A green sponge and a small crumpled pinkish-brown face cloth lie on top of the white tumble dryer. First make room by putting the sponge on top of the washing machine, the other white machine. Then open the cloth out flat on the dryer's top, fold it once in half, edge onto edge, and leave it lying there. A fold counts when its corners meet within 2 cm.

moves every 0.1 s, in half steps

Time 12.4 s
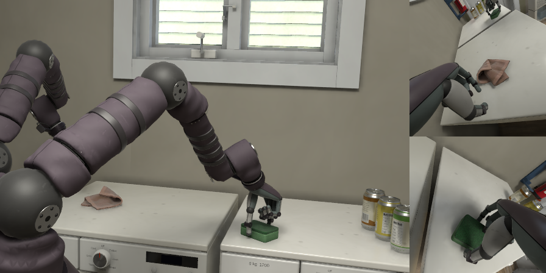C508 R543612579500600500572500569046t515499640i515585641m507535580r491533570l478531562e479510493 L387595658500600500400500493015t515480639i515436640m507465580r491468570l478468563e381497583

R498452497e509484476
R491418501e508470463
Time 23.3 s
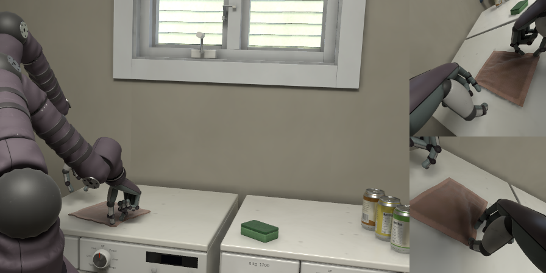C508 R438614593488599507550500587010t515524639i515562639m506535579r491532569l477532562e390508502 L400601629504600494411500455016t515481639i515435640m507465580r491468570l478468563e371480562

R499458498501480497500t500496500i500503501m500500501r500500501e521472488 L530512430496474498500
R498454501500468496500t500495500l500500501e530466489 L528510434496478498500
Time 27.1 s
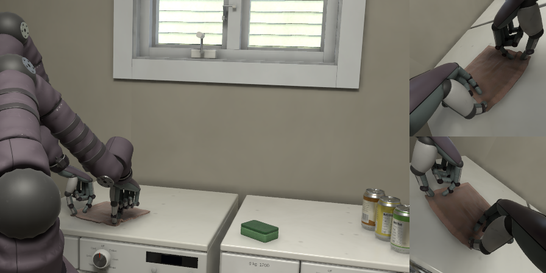C508 R437614596490599502516500599005t515526640i515556641m506535580r491532570l477532563e396509506 L405615614507599492424500435007t515476639i515444640m507465580r491468570l478468563e371481563

R497506499t500505500i500495500 Lt500496500i500504500
Rt500505500i500495500 L504504495t500496500i500504500
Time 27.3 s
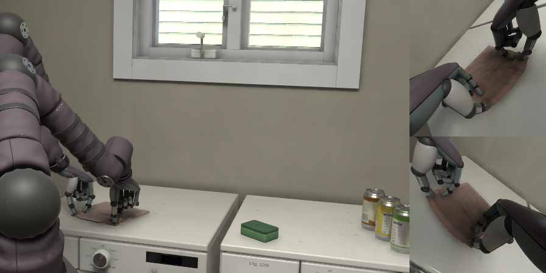C508 R437614596490599502516500599002t515528640i515553641m506535580r491532570l477532563e396509506 L405615614506599492424500435005t515475639i515446640m507465580r491468570l478468563e371481563

R496506498t500505500i500495500 Lt500501500i500504500
Rt500505500i500495500 L504504495i500504500
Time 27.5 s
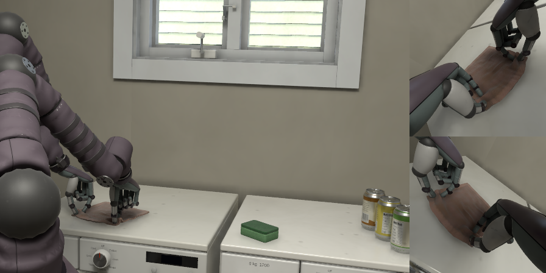C508 R437614596490599502516500599000t515530640i515550641m506535580r491532570l477532563e396509506 L405615614506599492424500435002t514475639i515449640m507465580r491468570l478468563e371481563

R497506499t500505500i500495500 Li500504500
Rt500501500i500494500 Li500504500
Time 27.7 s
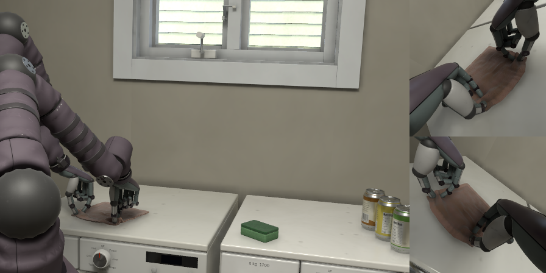C508 R437614596490599502516500599000t515530641i515549641m506535580r491532570l477532563e396509506 L406615614506600492424500435002t514475639i515452640m507465580r491468570l478468563e372481563

Rt500505499i500496499 Li500504501
R498508497t501512497i502491496m500500498r500500498l500500498 Li500503501
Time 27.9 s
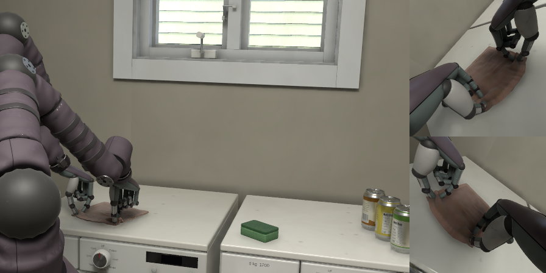C508 R437614597490599502516500599000t515530641i515548641m506535580r491532570l477532563e396509506 L406615614506599492424500435001t514476639i515454640m507465580r491468570l478468563e372481563

Rt502518495i503486493m500500496r500500496l500500497 Li500504501
Rt502519494i503484492 Lt501496500i500502499
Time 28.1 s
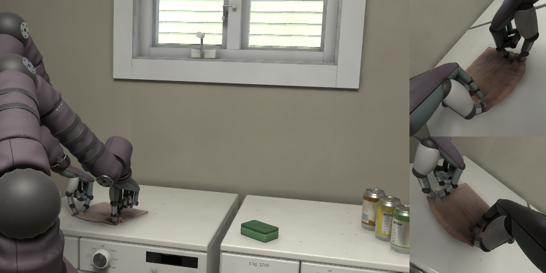C508 R437614596490599502516500599000t515531640i516548641m507535577r491532567l477532561e396509506 L406614614507599492424500435000t514476639i516457641m507465580r491468570l478468563e372481563

Rm500500496r500500496l500501497 Lt502490498i501507496m500500498r500500497l500500498
Rm500500496r500501496l500501497 Lt502484497i502512494m500500496r500500496l500500497
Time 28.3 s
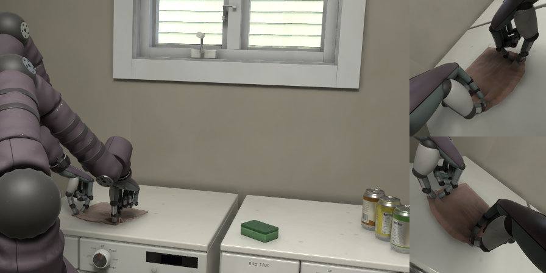C508 R437614596490599502516500599000t515531640i516548641m507536575r491532565l477533559e396509506 L406615613507599492424500435000t514474639i516457640m507465579r491468569l478468562e371481563

Rm500500496l500501497 Lt502484497i502513494
Rm500500496r500501497l500501497 Lt502485497m500500496r500499496l500499497
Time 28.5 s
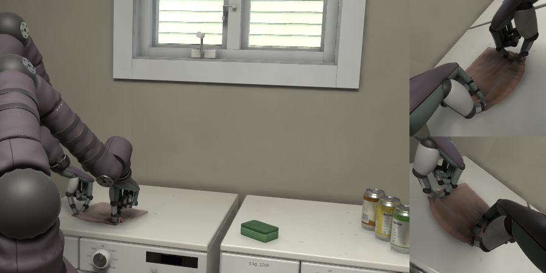C508 R437614596490599502516500599000t515531640i516548641m507536573r491533563l477533557e396509506 L406615613506599492424500435000t514474639i515457640m507465576r491468566l478468560e371481563

Rm500500496r500501497l500501497 Lt502485496i503513493m500500496l500499497
Rm500500496r500501497l500501497 Lt502484496i503514493m500500496r500499497l500499497
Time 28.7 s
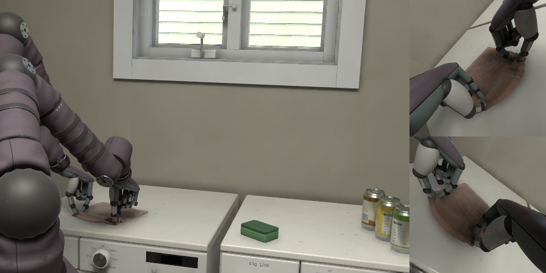C508 R437614596490599502516500599000t515531640i516548641m507536570r491534561l477534555e396509506 L406615613506600492424500435000t515473639i517457640m507465573r491467564l478467558e371481563

R498504497m500501496r500501497l500501497 L500500496m500500496r500499497l500499497
R498488492m500501497r500501498 L500484493m500500496r500499497l500499497
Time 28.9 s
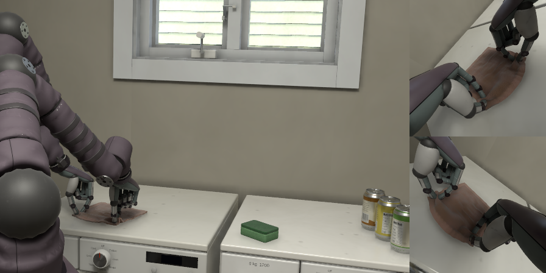C508 R437614596490599502516500599000t515531640i516548641m507536568r491534559l477534554e396509506 L406615614506600492424500435000t516473639i520457640m507465572r491466563l478467556e371481563

R497470490m500501498r500502498l500501498 L498466489m500500496r500499497l500499497
R497454490m500501498e504468476 L497450488m500499496r500499497l500499497
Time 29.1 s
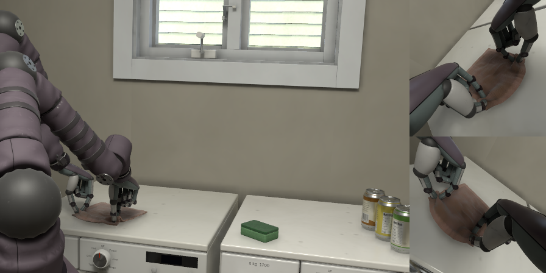C508 R436612596490599501516500599000t515531640i516548641m507537566r491536558l477535552e397507505 L406612613506599492424500435000t516473639i520457640m507464568r491466560l478466554e369480561

R497444490m500501499 L494446487500500500500r500499497
R497446490 L497448490m500498498r500499498l499499499
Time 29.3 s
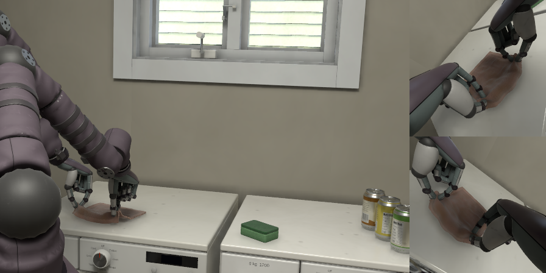C508 R436609595490599501516500599000t515531640i516548641m507538566r491536558l477535552e397504503 L405609612507599492424500435000t516473639i520457640m507464567r491465559l478465553e362478556

R495448491 L497448495r500499499
R495442491 L500440496502498499500
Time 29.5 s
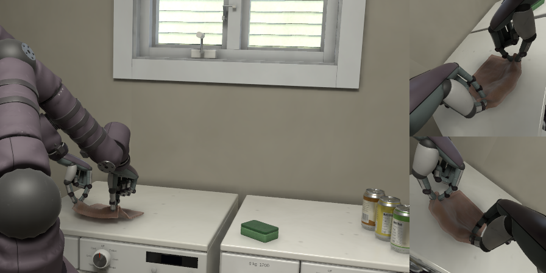C508 R436603595490599501516500599000t515531640i516548641m507538566r491536558l477535552e398501500 L405604611507599491424499435000t516473639i520457640m507462566r491464558l477465552e355478552

R497432490e510460466 L498428497
R497420490e509460462 L499418494
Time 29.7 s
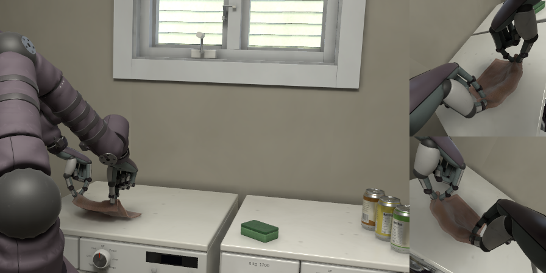C508 R435598594490599502516500599000t515531640i516548641m507538566r491536558l477535552e399498498 L405598611507599492424500435000t516473639i520457640m507462566r491464558l477465552e350477547

R498410492e508460460 L499406494
R498402497e507464461 L500400496
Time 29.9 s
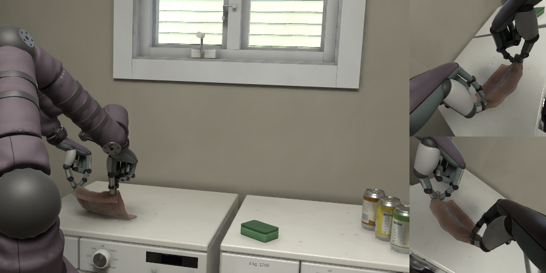C508 R435590594490599502516500599000t515531640i516548641m507538566r491536558l477535552e400494494 L405590611507599492425500434000t516473639i520457640m507462566r491464558l477465552e347476541

R506404510e507478477 L506402510
R519418528e509496499 L517418527
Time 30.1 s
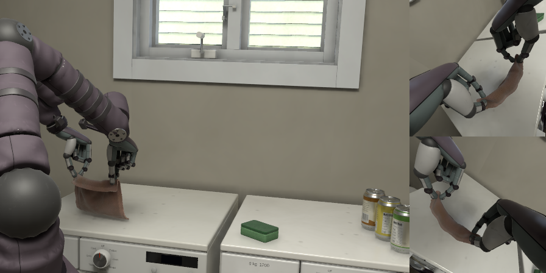C508 R435582595490599502516500599000t515531640i516548641m507538566r491536558l477535552e400492491 L405582612507599493425500434000t516473639i520457640m507462566r491464558l477465552e345476535

R531458551e518522534 L531458551
R542498570 L542498570
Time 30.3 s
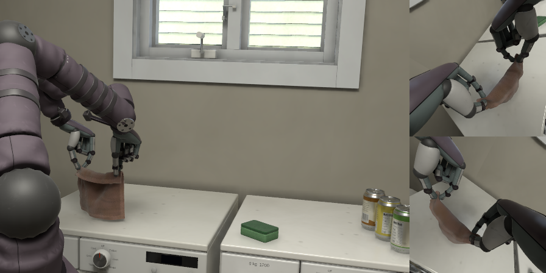C508 R437578598490599502516500599000t515531640i516548641m507538566r491536558l477535552e401492493 L407578615507599492425500434000t516473639i520457640m507462566r491464558l477465552e346475535

R547530581 L549530580
R548544583 L548544583
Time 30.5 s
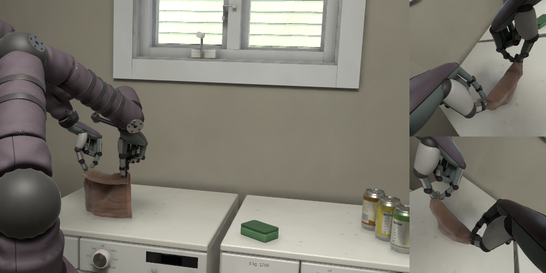C508 R442581606490600501516501599000t515531640i516548641m507538566r491536558l477535552e404497499 L412581623507599492424500434000t516473639i520457640m507462566r491464558l477465552e351476543

R547552581 L547550581
R545556578 L545554578
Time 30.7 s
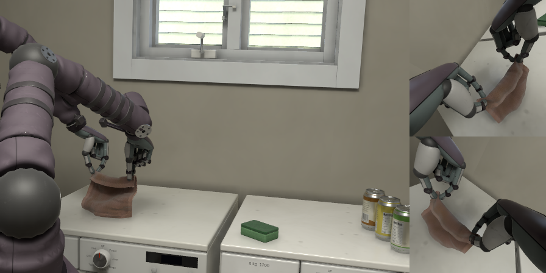C508 R445585612490599501516501599000t515531640i516548641m507538566r491536558l477535552e408502506 L414585629507599492424500434000t516473639i520457640m507462566r491464558l477465552e358477551

R542562573 L542562573
R538568566 L538566566
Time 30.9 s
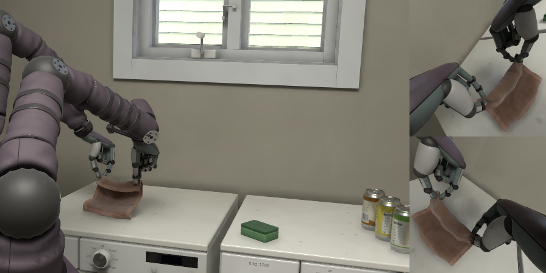C508 R449590618490599501516501599000t515531640i516548641m507538566r491536558l477535552e412509512 L418590635507599492424500435000t516473639i520457640m507462566r491464558l477465552e365479559

R529564552 L530564554
R524552539503500501500 L524552539
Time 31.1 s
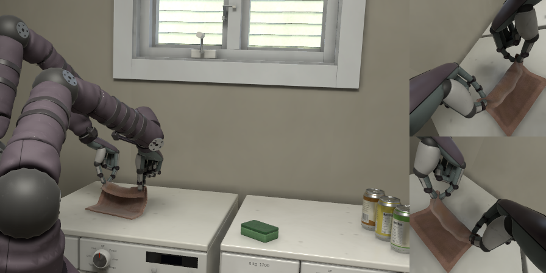C508 R452597624490599501516501599000t515531640i516548641m507538566r491536558l477535552e416515516 L422597641507599492424500435000t516473639i520457640m507462566r491464558l477465552e371482565

R513532522 L513532522
hold
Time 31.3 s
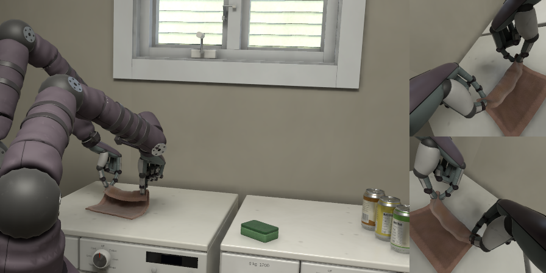C508 R453599626489599501516501599000t515531640i516548641m507538566r491536558l477535552e418519518 L423599643507599492424500435000t516473639i520457640m507462566r491464558l477465552e373484569

R501502502
L501498497
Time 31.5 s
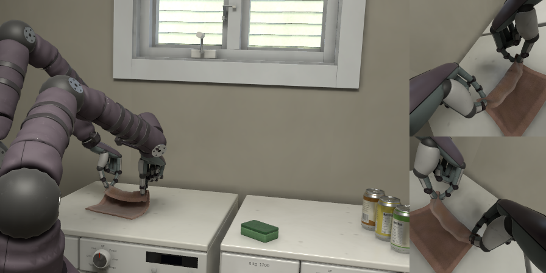C508 R454600627489599501516500599000t515531640i516548641m507538566r491536558l477535552e419519519 L423600644507599492425500434000t516473639i520457640m507462566r491464558l477465552e373485570

hold
hold
R490502483 L491502485
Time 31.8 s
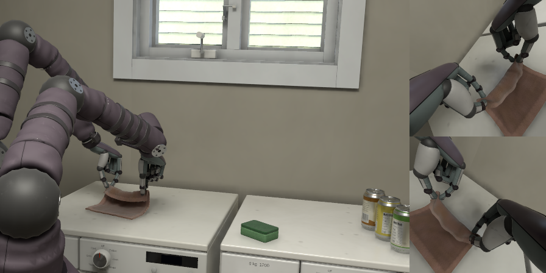C508 R454600627489599502516500599000t515531640i516548641m507538566r491536558l477535552e419519519 L423600644507599492425500434000t516473639i520457640m507462566r491464558l477465552e374485570

R481508469 L480506470
R470512455 L468512454
